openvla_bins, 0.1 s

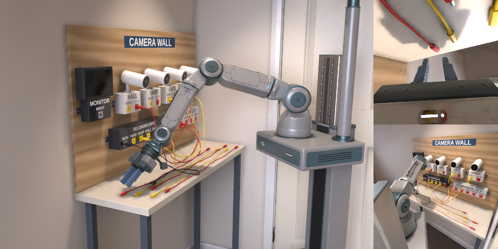R -224 214 1480, -58 75 -32, 61 15 -78, 29. Base. Camera 542, 0 -98 -19

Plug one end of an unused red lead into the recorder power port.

125 135 127 128 130 129 67 128 128 128
